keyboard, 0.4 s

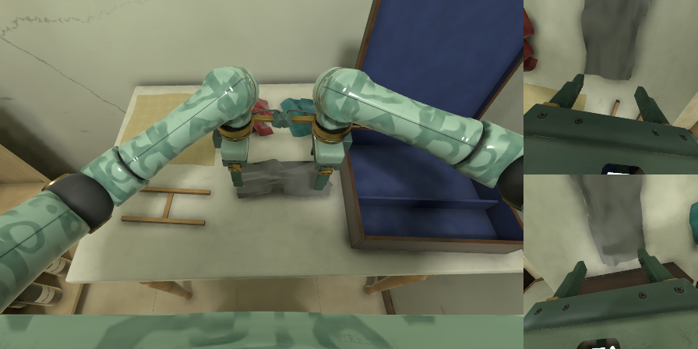R 127 482 319, 0 100 -1, 4 1 100, 85. L -50 484 329, -1 100 0, -5 0 -100, 85. Base. Head 0 58. Camera 565, 0 85 53, 100 0 0

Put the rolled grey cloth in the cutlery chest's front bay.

R> a20 f29 s1 q2 L> d36 f29 s7 q2 l6 z3
